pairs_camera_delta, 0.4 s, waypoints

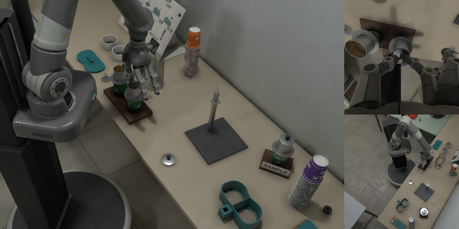R -154 -139 1535, -12 74 66, 68 55 -49, 10, tips 0 -20 176, 30 106 171, 0 14 178, -30 105 171. Base. Camera 1217, 6 -69 -73

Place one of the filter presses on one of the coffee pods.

position x=+0 y=+0 z=+0 grip=+12 thumb thumb_x=+0 thumb_y=-7 thumb_z=+0 index index_x=+0 index_y=+3 index_z=-2 middle middle_x=+0 middle_y=+8 middle_z=+0 ring ring_x=+0 ring_y=+2 ring_z=-1
